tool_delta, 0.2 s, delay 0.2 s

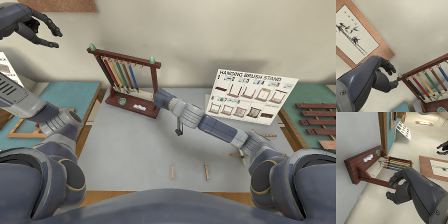R -20 441 374, 6 52 85, -99 -6 11, 18, tips 15 30 124, 24 63 125, 7 63 125, -10 40 66, -22 39 60. L -378 183 407, 10 83 55, -14 56 -82, 22, tips 15 -28 125, 24 -65 125, 6 -65 126, -10 -40 66, -22 -39 60. Base. Head 0 57. Camera 674, 0 84 54, 100 0 0

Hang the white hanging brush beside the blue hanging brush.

R511401488492533501501t499500500i500501500r500500500l500500500 L501500500500500500501t500500500i500500500m500500500r500500500l500500500 B500500500
